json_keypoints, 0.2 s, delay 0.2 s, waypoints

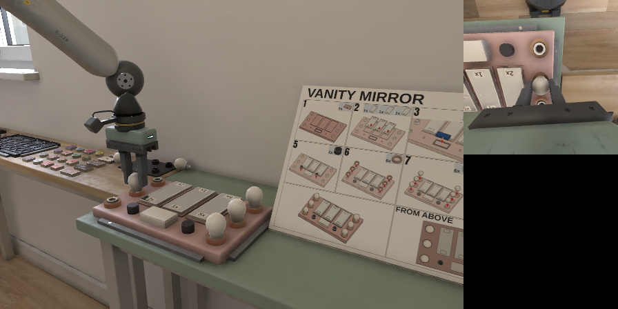R 365 355 778, 0 0 -100, -80 60 0, 33. Base. Camera 489 -390 1061, 12 95 -30, 99 -13 -1
{"arm": {"points": [364.8, 354.6, 897.6, 386.5, 339.2, 777.6, 344.0, 371.2, 777.6]}, "base": [0.0, 0.0, 0.000]}

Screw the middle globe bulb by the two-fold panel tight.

{"arm": {"points": [364.9, 354.7, 897.6, 390.3, 335.9, 777.6, 340.2, 374.5, 777.6]}, "base": [0.0, 0.0, 0.001]}
